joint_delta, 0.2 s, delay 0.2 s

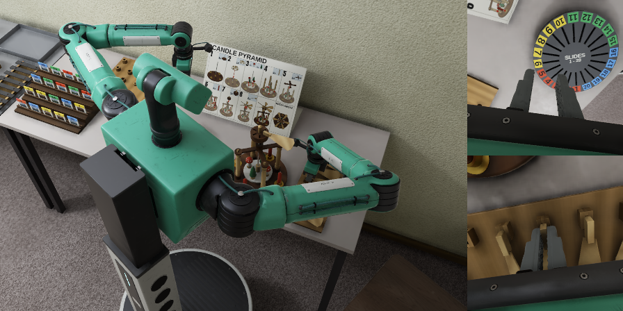R joints 84 33 -113 97 -96 62 -46, 558 -141 42, -3 7 -100, 93 37 0, 7. L joints 105 81 -100 127 95 -92 0, 424 388 276, 0 0 -100, -72 -69 0, 28. Torso joints 673. Base. Camera -390 -718 1473, 44 46 -77, 72 -70 -1

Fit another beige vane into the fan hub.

R519508510517513518502493 B500500500
